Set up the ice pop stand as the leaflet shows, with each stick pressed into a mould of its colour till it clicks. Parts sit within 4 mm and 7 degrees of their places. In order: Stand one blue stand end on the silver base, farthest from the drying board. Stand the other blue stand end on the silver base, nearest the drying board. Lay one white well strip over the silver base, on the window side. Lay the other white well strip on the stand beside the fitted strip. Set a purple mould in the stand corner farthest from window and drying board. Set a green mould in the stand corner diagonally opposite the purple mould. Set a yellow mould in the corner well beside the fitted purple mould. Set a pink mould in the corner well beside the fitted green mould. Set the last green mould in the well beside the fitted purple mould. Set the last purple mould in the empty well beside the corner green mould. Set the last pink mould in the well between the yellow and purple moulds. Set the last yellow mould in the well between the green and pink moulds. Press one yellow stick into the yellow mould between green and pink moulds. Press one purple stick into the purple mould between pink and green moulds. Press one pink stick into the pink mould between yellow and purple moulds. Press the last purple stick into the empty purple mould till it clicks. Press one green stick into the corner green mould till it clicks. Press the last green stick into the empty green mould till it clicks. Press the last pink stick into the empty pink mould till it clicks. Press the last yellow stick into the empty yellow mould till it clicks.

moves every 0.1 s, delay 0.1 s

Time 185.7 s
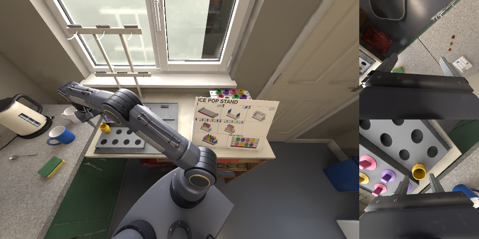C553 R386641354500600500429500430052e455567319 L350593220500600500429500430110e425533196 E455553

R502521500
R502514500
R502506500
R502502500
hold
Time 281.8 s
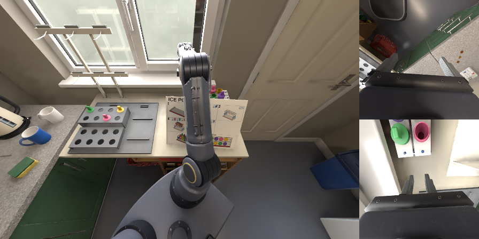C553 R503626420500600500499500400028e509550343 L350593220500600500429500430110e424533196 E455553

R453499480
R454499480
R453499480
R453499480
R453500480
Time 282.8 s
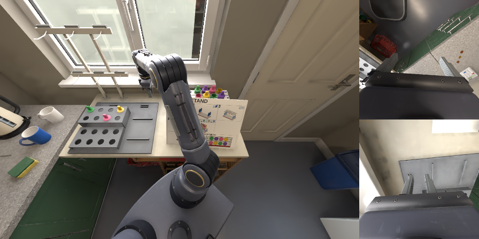C553 R451626399501600500499500400028e489548333 L350593220500600500429500430110e425533196 E455553

R458499482e477510495
R468500486e483509497
R479500491e488506499
R491499496e494503499
hold
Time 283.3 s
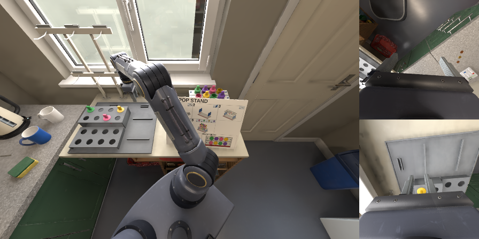C553 R431626391501600500499500400028e478552330 L350593220500600500429500430110e425533196 E455553

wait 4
R502500500
hold
hold
hold
B502502500
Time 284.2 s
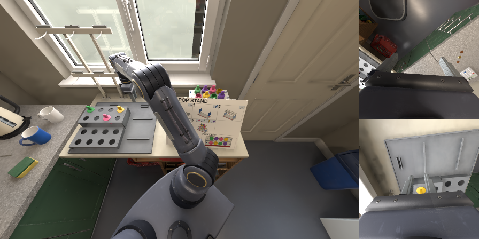C553 R430626391500600500499500400028e478552330 L350593220500600500429500430110e425533196 E455553

B507507500
B515515500
B522523500
B529530499
B535537499
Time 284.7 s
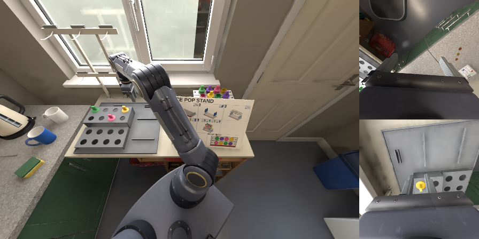C553 R430626391500600500499500400028e479553330 L350593221500600500429500430110e426533196 E455553

B539541500
B542544500
B545547499
B545546499
B544545500
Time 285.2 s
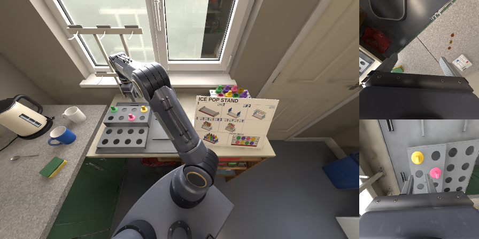C553 R430626391500600500499500400028e482553330 L350594221500600500429500430110e429533196 E455553

B542544500
B537539500
B533534500
B528528500
B520520500
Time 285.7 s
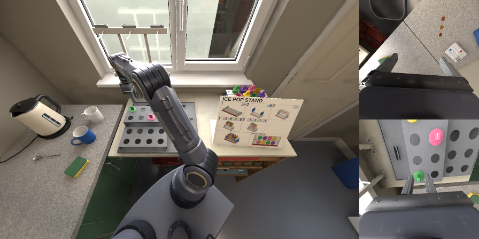C553 R431626391500600500499500400028e481552330 L351594220500600500429500430110e428533196 E455553

B513513500
hold
hold
hold
R500500500
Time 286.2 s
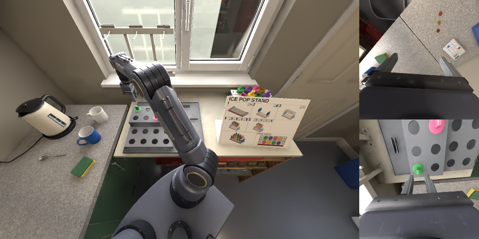C553 R430626391500600500499500400028e478552330 L350593220500600500429500430110e425533196 E455553

hold
hold
hold
hold
R497506501
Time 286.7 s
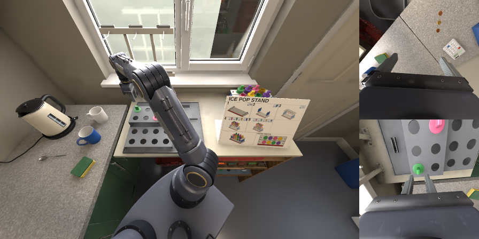C553 R430626391500600500499500400028e478552330 L350593220500600500429500430110e425533196 E455553

R494514502500499500500
R495521502
R497525501
R499526500500500501500
R501527499
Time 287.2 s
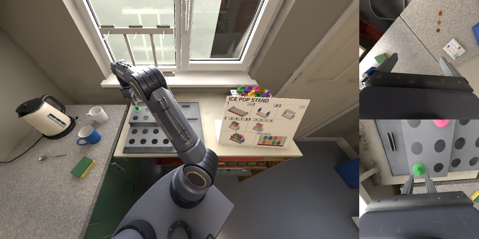C553 R427636392500600500500500400028e475556332 L350593220500600500429500430110e425533196 E455553

R502525499
R502523500
R501517500
R501512500
R501506499
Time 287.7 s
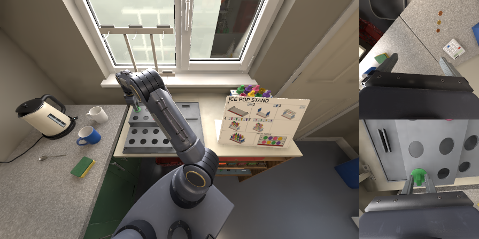C553 R428649391500600500500500400028e473560335 L350593220500600500429500430110e425533196 E455553

hold
hold
R501499500500500500472
hold
hold
hold
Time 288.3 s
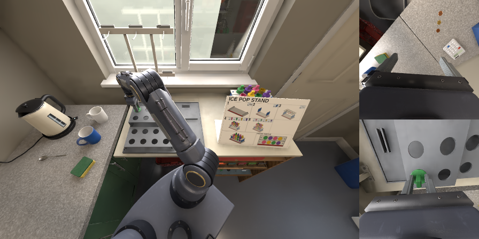C553 R427650391500600500500500400022e473560335 L350593220500600500429500430110e425533196 E455553

hold
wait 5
R500499499
hold
hold
hold
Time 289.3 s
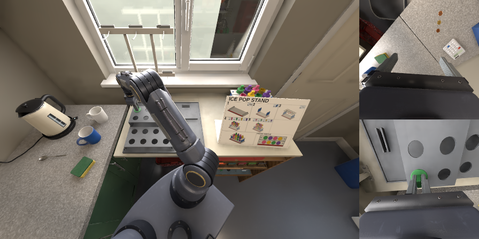C553 R427650391500600500500500400011e472560335 L350593220500600500429500430110e425533196 E455553

R501490500
R501478500
R502464499
R505456500
R518460501
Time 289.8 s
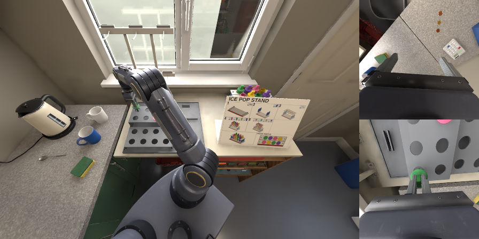C553 R427638391500600500500500400011e474557333 L350593220500600500429500430110e425533196 E455553

R533469502e520480493
R544479503
R549485503
R553488504
R551488503
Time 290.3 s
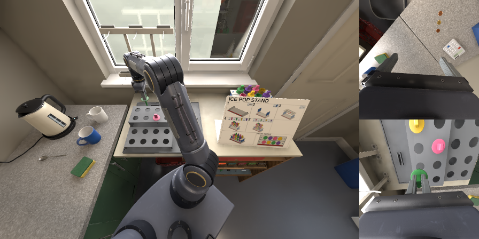C553 R448625393500600500500500400011e487546330 L350593220500600500429500430110e425533196 E455553

R552487504
R552488503
R551488503
R551487503
R551487503
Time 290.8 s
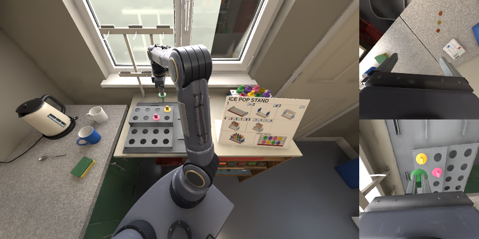C553 R478618395500600500500500400011e508538325 L350593220500600500429500430110e425533196 E455553

R551488504
R551488504
R552487503
R551488503
R551489505
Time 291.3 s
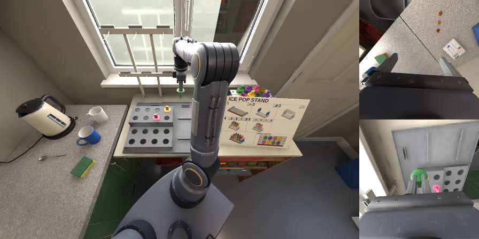C553 R506611397500600500500500400011e521535322 L350593221500600500429500430110e424533196 E455553

R551490506
R551491506500501500500e506502502
R552492507
R551493509
R552494510
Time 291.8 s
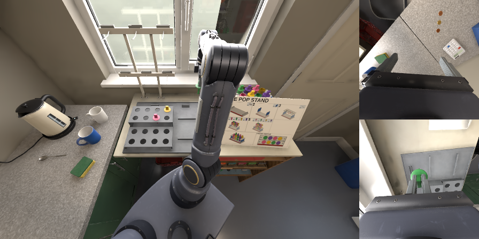C553 R534607402499600500499500400011e525537325 L350593221500600500429500430110e424533196 E455553

R551496510
R552497511
R550498512
R551498514
R550499514
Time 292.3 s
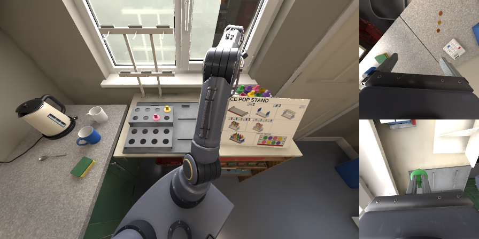C553 R562605408499600499499499400011e529546338 L350593221500600500429500430110e424533196 E455553

R549500514
R546500513
R536499509
R524499506
R512499502
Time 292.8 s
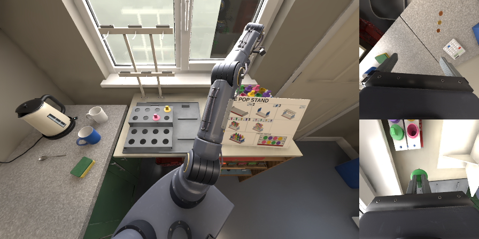C553 R582605414499600499499499400011e540560349 L350593221500600500429500430110e424533196 E455553

hold
hold
hold
R500499499
hold
B498498500
